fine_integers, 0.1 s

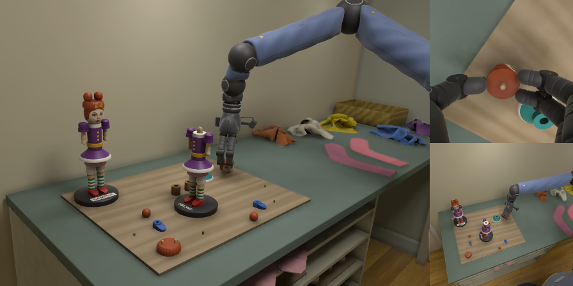R 783 -229 45, 0 0 -100, -28 96 0, 39, tips 0 -31 158, 15 30 159, -15 31 160. Camera 290 885 488, 42 -86 -30, -89 -46 6
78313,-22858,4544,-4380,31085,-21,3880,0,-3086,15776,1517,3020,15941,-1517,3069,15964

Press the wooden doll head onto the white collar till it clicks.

78315,-22854,4530,-4382,31084,-24,2383,0,-1981,15370,1517,2027,15557,-1517,1975,15583
